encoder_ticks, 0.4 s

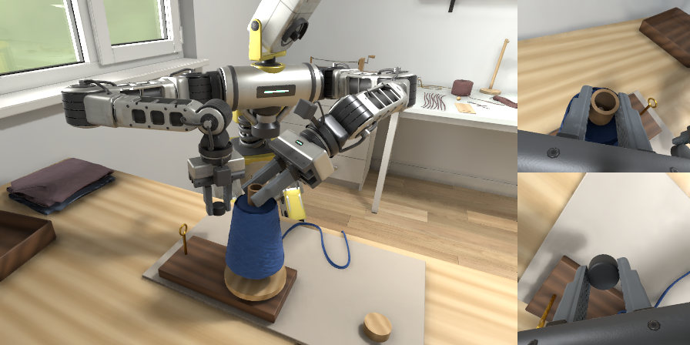R joints 97 61 -94 123 94 -90 54, 364 -229 90, 0 0 -100, -13 99 0, 31. L joints 98 2 -94 60 134 -38 139, 539 -202 222, 12 -86 -50, -99 -14 0, 27. Torso joints 274. Base. Camera 974 -346 495, -84 29 -46, 32 95 2
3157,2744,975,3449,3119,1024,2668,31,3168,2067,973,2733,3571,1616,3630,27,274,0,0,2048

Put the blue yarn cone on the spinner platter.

3157,2744,975,3449,3119,1024,2668,21,3129,2068,969,2740,3553,1640,3612,60,275,0,0,2048
